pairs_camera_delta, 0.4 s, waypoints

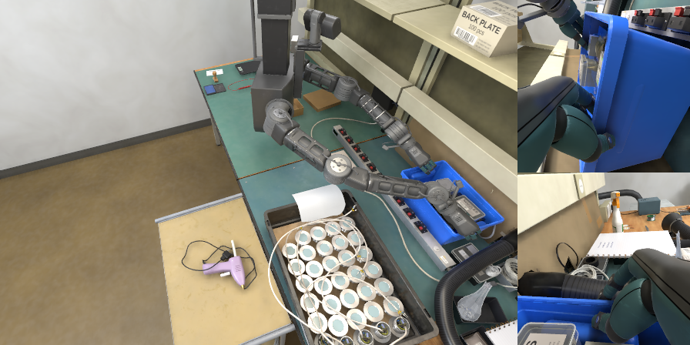R 807 216 1053, 70 41 59, 20 68 -71, 1, tips 16 37 123, 21 57 126, 2 49 122, -12 50 122. L 757 -21 1268, 73 43 53, -16 -65 74, 4, tips 19 -46 122, 21 -72 124, 4 -57 126, -12 -58 120. Base. Camera 1921, -5 -66 -75

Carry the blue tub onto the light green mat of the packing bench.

R: position x=-33 y=-64 z=-52 rotation rx=-0.2 ry=+0.3 rz=-0.4 grip=-1 thumb thumb_x=+6 thumb_y=+44 thumb_z=-29 index index_x=-2 index_y=-34 index_z=-21 middle middle_x=+3 middle_y=-10 middle_z=-6 ring ring_x=+0 ring_y=+0 ring_z=+0 | L: position x=-32 y=-63 z=-48 rotation rx=+1.0 ry=-0.6 rz=-0.4 grip=-3 thumb thumb_x=+1 thumb_y=-40 thumb_z=-29 index index_x=+0 index_y=+27 index_z=-9 middle middle_x=+1 middle_y=+20 middle_z=-11 ring ring_x=+0 ring_y=+4 ring_z=-1 | base forward=+0 left=+0 turn_left=+0.0
